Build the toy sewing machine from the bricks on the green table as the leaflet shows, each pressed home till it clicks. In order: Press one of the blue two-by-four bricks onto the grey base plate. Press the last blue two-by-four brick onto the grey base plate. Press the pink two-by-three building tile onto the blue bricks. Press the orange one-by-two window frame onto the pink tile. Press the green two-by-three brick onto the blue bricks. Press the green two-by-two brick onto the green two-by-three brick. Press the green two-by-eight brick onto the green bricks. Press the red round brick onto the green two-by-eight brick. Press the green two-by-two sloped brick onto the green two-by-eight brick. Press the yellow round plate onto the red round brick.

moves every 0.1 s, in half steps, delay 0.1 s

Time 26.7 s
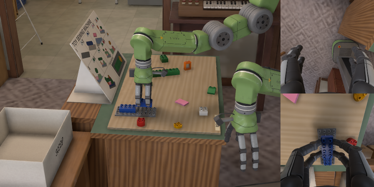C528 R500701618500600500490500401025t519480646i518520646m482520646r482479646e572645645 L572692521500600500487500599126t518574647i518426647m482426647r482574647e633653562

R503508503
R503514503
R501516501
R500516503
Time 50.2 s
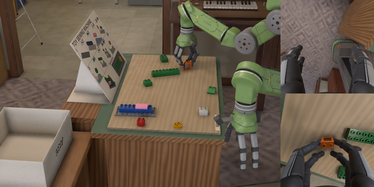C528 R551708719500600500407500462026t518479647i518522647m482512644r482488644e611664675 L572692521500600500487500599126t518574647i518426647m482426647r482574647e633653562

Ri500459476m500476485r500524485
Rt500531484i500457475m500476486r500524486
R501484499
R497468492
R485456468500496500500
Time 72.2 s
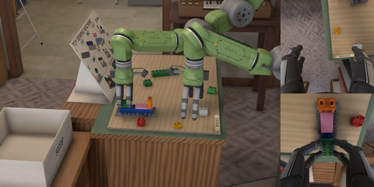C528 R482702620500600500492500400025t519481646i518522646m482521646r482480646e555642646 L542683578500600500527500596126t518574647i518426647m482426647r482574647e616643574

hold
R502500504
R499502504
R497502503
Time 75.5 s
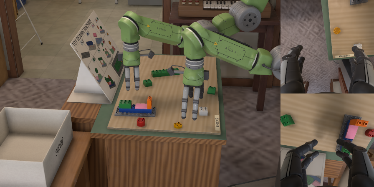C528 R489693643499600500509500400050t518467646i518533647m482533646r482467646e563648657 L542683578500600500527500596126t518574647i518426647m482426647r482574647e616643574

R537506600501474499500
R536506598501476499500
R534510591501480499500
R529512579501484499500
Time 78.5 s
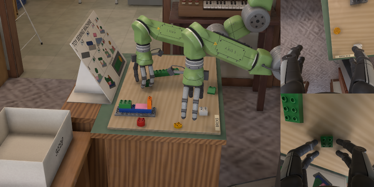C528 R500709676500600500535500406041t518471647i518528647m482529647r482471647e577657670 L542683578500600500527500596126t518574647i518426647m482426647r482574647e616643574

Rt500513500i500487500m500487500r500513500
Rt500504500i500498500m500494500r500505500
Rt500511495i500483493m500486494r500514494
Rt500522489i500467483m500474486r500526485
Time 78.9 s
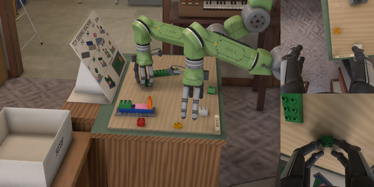C528 R500709676500600500535500406028t518478648i518522648m482517647r482483647e577657671 L542683578500600500527500596126t518574647i518426647m482426647r482574647e616643574

Rt500529484i500457474m500466478r500534477
Rm500476484r500524484
R501490499t501531484i500456474m500475485r500525485
R501478499
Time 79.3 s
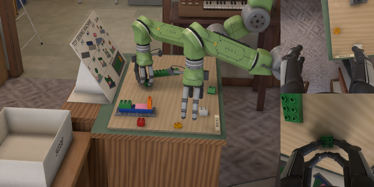C528 R500709676500600500535500406025t518480646i518521647m482505640r482495640e577657670 L542683578500600500527500596126t518574647i518426647m482426647r482574647e616643574

R496464486500502500500t500530485
R485452465500506500500
R474450442500514500500
R466460421500520500500
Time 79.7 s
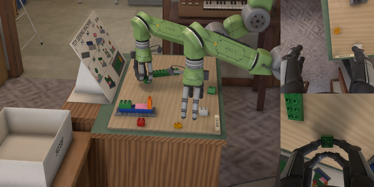C528 R499703673500600500533500406025t518480646i518521647m482505641r482496641e575655669 L542683578500600500527500596126t518574647i518426647m482426647r482574647e616643574

R461474409500524500500
R457480403500526500500
R457482403500526500500
R459480405499526501500
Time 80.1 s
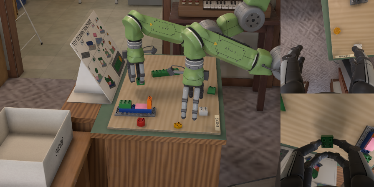C528 R491697655500600501518501402025t518480646i518521647m482505641r482496641e566650662 L542683578500600500527500596126t518574647i518426647m482426647r482574647e616643574

R460482406499526501500
R459482408499526501500
R461484409499522501500
R462490416499518501500
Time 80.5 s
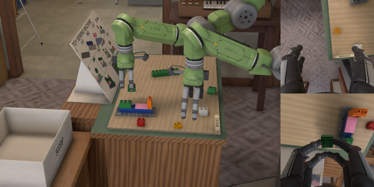C528 R481693633501600501497501400025t518480646i518521647m482505641r482496641e554640650 L542683578500600500527500596126t518574647i518426647m482426647r482574647e616643574

R472500435499512501500
R483508458
R493512481
hold
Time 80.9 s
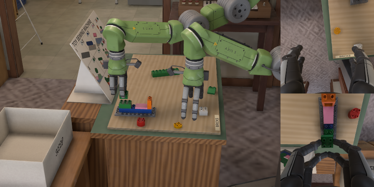C528 R476694622501600501490501401024t518480646i518521647m482505641r482496641e549633645 L542683578500600500527500596126t518574647i518426647m482426647r482574647e616643574

R501500501
hold
hold
hold
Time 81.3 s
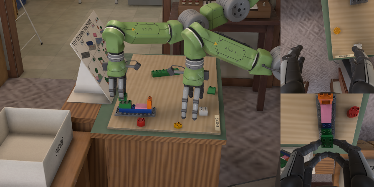C528 R475695621500600500490500401024t518480646i518521647m482505641r482496641e549633645 L542683578500600500527500596126t518574647i518426647m482426647r482574647e616643574

hold
hold
hold
R504498501
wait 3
R503502503500502500500
R502506504
R502508504
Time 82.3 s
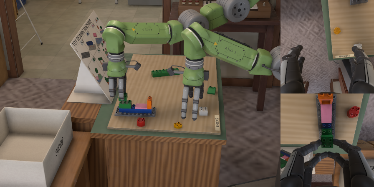C528 R475695621500600500489500401024t518480646i518521647m482505641r482496641e549633645 L542683578500600500527500596126t518574647i518426647m482426647r482574647e616643574

R501508501499500501500
R503506500
R504504501
R503500500
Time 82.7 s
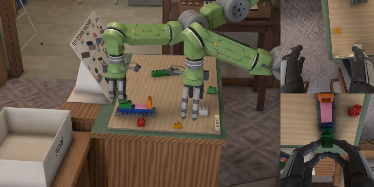C528 R475697621500600500489500401024t518480646i518521647m482505641r482496641e549634645 L542683578500600500527500596126t518574647i518426647m482426647r482574647e616643574

R501500499
hold
R504500498
R506498500
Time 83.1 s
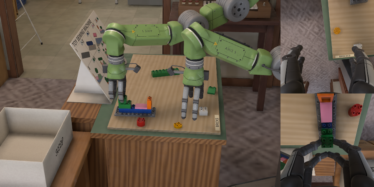C528 R475697621500600500489500401024t518480646i518521647m482505641r482496641e549634645 L542683578500600500527500596126t518574647i518426647m482426647r482574647e616643574

R507498501
R507500504
hold
R503500505
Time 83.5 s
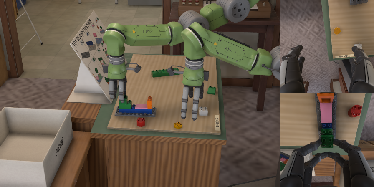C528 R475697621500600499489499401024t518480646i518521647m482505641r482496641e549635645 L542683578500600500527500596126t518574647i518426647m482426647r482574647e616643574

R500500506
R497500503
hold
R501502499
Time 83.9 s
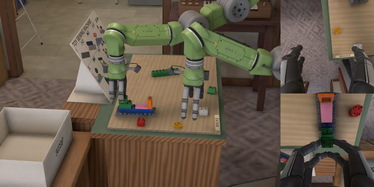C528 R475697622500600500489500401024t518480646i518521647m482505641r482496641e549634645 L542683578500600500527500596126t518574647i518426647m482426647r482574647e616643574

R504504498
R506510500
R506518500
R506524500
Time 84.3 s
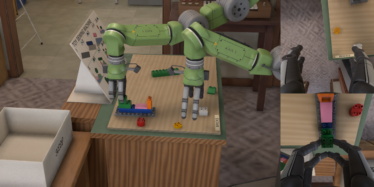C528 R475698622500600500489500401024t518480646i518521646m482505641r482496641e549634645 L542683578500600500527500596126t518574647i518426647m482426647r482574647e616643574

R504524498
R506524500
hold
hold
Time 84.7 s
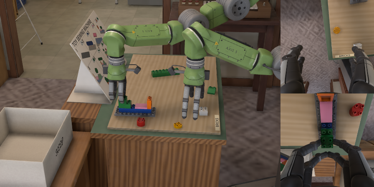C528 R475699621500600499489499401024t518480646i518520646m482505641r482496641e548633645 L543683578500600500527500596126t518574647i518426647m482426647r482574647e616643574

R504510501t500517494i500476491m500487493r500513493
R504500501t500501500i500500501m500499500r500501500
R504498501t500499500m500501500r500499500
Rt500499500i500501500m500501500r500499500
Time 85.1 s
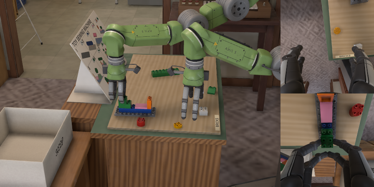C528 R475698621500600500489500401028t518478646i518522647m482507642r482494642e549634645 L542683578500600500527500596126t518574647i518426647m482426647r482574647e616643574

Rt500498499i500501499m500501499r500499499
Rt500498500i500502499m500502500r500498500
R503496500t500491500i500508500m500515503r500484503
R504484501t500489501i500512500m500521504r500478504
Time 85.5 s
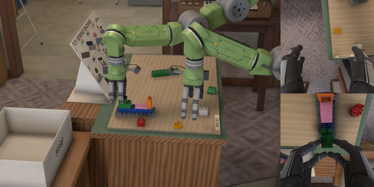C528 R475698621500600500489500401032t518476646i518524646m482509642r482492642e549634645 L542683578500600500527500596126t518574647i518426647m482426647r482574647e616643574

R504470504t500492501i500508500m500520504r500479504
R517456520m500513502r500486502
R528448541500498500500m500507501r500493501
R545462567500494500500
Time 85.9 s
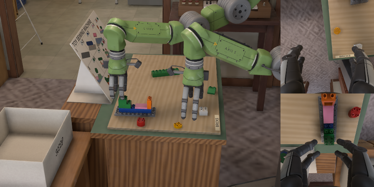C528 R477691625499600499490499401050t518467647i518533646m482531646r482469646e552637648 L542683578500600500527500596126t518574647i518426647m482426647r482574647e616643574

R555482583501492499500m500502500
R562500593501490499500r500499500
R562506593501490499500
R561510594501488499500
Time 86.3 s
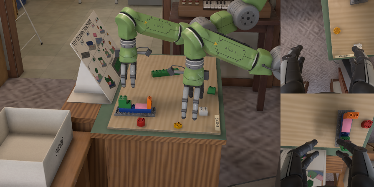C528 R489689643499600499496499400050t518467647i518533646m482532646r482468646e563646657 L542683578500600500527500596126t518574647i518426647m482426647r482574647e616643574

R559510593503488497500
R559510593503488497500
R561510591501488499500
R562510593501488499500
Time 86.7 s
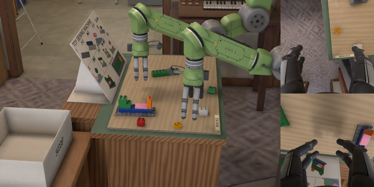C528 R499691659499600500503500400050t518467647i518533646m482532646r482468646e572650664 L542683578500600500527500596126t518574647i518426647m482426647r482574647e616643574

R561510594501490499500
R561510594501490499500
R561510591501488499500
R561508591501488499500
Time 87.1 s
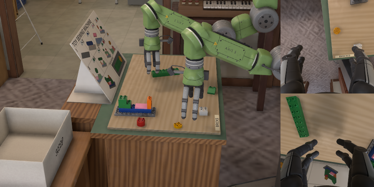C528 R511693679499600499511500401050t518467647i518533646m482532646r482468646e583654671 L542683578500600500527500596126t518574647i518426647m482426647r482574647e616643574

R561510591501488499500
R558512586501492499500
R550514576501494499500
R534516555
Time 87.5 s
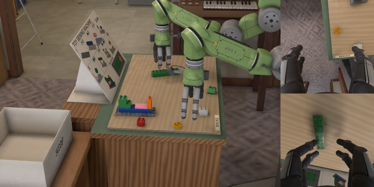C528 R523696698499600499519499402050t518467647i518533646m482532646r482468646e594655676 L542683578500600500527500596126t518574647i518426647m482426647r482574647e616643574

R522520533
R511514512
hold
hold
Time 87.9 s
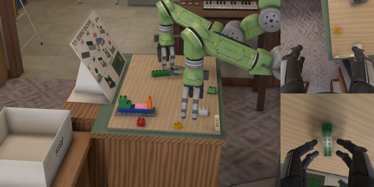C528 R526698703500600500519500402050t518467647i518533646m482532646r482468646e595657677 L542683578500600500527500596126t518574647i518426647m482426647r482574647e616643574

hold
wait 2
R503500497
hold
hold
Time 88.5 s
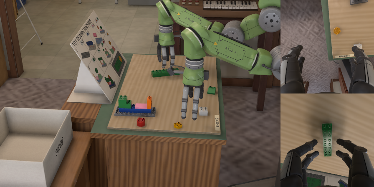C528 R526699703500600500519500402050t518467647i518533646m482532646r482468646e595657676 L542683578500600500527500596126t518574647i518426647m482426647r482574647e616643574

hold
R501508499
R500520500
R500534500
R501540501
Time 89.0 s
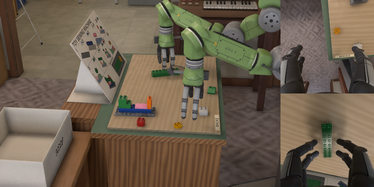C528 R526702703500600500519500402050t518467647i518533646m482532646r482468646e596659676 L542683578500600500527500596126t518574647i518426647m482426647r482574647e616643574

R503536500
R501524499
R501510499
hold
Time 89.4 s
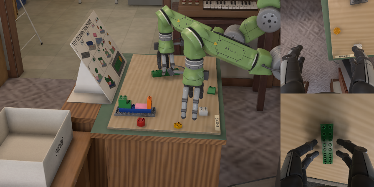C528 R526708703500600500519500402050t518467647i518533646m482532646r482468646e596661676 L542683578500600500527500596126t518574647i518426647m482426647r482574647e616643574

hold
R503500500t501503499i500497500m500498500r500502500
R503502500t501509499i500492500m500492500r500508500
Rt500512500i500488500m500488500r500511500
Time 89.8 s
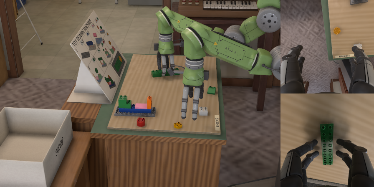C528 R526709703500600500519500402048t518468647i518532646m482532646r482468646e596662676 L542683578500600500527500596126t518574647i518426647m482426647r482574647e616643574

Rt500511500i500488500m500489500r500511500
Rt500503499i500495499m500495499r500504499
Rt500512496i500482494m500482494r500518494
Rt500523490i500467484m500467485r500532485
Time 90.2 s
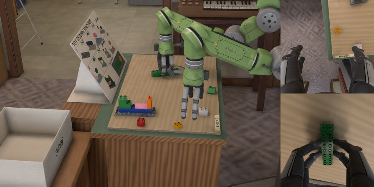C528 R526709703500600500519500402029t519477646i518522647m482522646r482477646e597662676 L542683578500600500527500596126t518574647i518426647m482426647r482574647e616643574

Rt500529486i500460478m500461478r500540478
R503496497
R501484496m500462479
R498468490r500538479
R488452468500502500500
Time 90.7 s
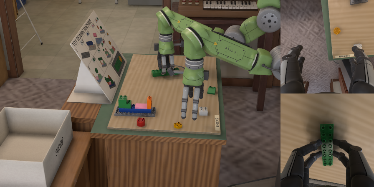C528 R526708702500600500519500402025t519480645i518521646m482520645r482479645e597661676 L542683578500600500527500596126t518574647i518426647m482426647r482574647e616643574

R480448442500504500500
R468456418500508500500
R463468403500510500500
R458478396500512500500
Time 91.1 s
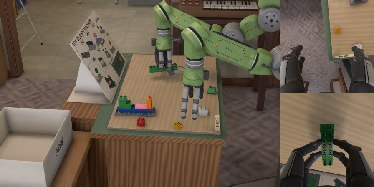C528 R521699692500600500516500401025t519480645i518521646m482520645r482479645e593658674 L542683578500600500527500596126t518574647i518426647m482426647r482574647e616643574

R458480396500512500500
R458482396497512500500
R460480395497512500500
R458480396499512501500
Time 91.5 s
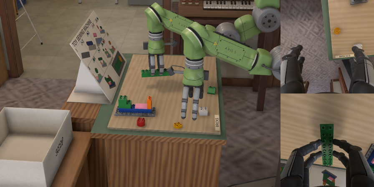C528 R512695668501600500507500400025t519480645i518521646m482520645r482479645e584655667 L542683578500600500527500596126t518574647i518426647m482426647r482574647e616643574

R458480396499512501500
R458480396499512501500
R460480395499512501500
R458480396499512501500
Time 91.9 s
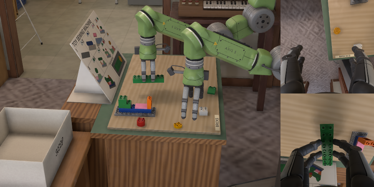C528 R504691650501600501499501400025t519480645i518521646m482520645r482479645e576653661 L542683578500600500527500596126t518574647i518426647m482426647r482574647e616643574

R460482398499512501500
R462486405499510501500
R467492414499506501500
R477502439
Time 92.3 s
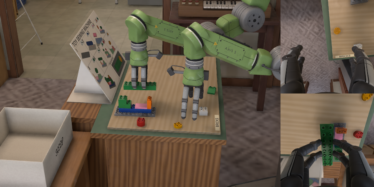C528 R494688626501600501490501401025t519480645i518521646m482520645r482479645e563647648 L542683578500600500527500596126t518574647i518426647m482426647r482574647e616643574

R487510464
R495510488
hold
R503498503499502501500
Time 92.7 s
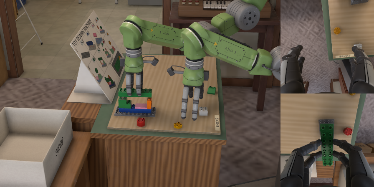C528 R492690619501600501490501401025t519480645i518521646m482520645r482479645e561646646 L542683578500600500527500596126t518574647i518426647m482426647r482574647e616643574

hold
hold
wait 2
R501498501
R502498504
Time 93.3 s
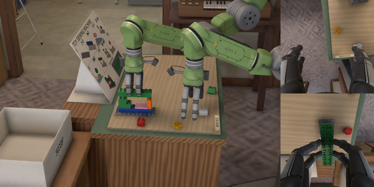C528 R492690619500600500489500401025t519480645i518521646m482520645r482479645e562646646 L542683578500600500527500596126t518574647i518426647m482426647r482574647e616643574

hold
hold
hold
R500502500500498500500
